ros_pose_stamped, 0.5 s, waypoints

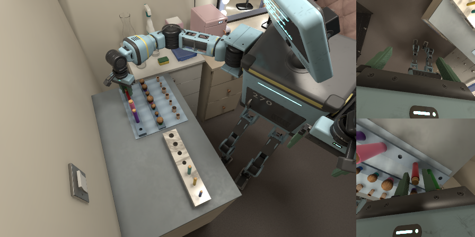R 453 -618 94, 0 0 -100, 33 -94 0, 32. L 362 180 343, 0 0 -100, 0 -100 0, 110. Base. Camera 758 58 818, -41 -40 -82, -69 73 -1
right_pose: {position: {x: 0.4532, y: -0.6175, z: 0.0938}, orientation: {x: 0.985, y: 0.170, z: -0.001, w: 0.001}}
right_gripper: {position: 0.0319}
left_pose: {position: {x: 0.3621, y: 0.1800, z: 0.3428}, orientation: {x: -1.000, y: 0.000, z: 0.001, w: 0.000}}
left_gripper: {position: 0.1100}
base: {forward: 0.0000, left: 0.0000, turn_left: 0.000}

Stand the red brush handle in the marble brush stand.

right_pose: {position: {x: 0.4534, y: -0.6175, z: 0.0920}, orientation: {x: 0.985, y: 0.170, z: 0.000, w: 0.001}}
right_gripper: {position: 0.0000}
left_pose: {position: {x: 0.3620, y: 0.1800, z: 0.3433}, orientation: {x: -1.000, y: 0.000, z: 0.001, w: 0.000}}
base: {forward: -0.0001, left: 0.0000, turn_left: 0.000}
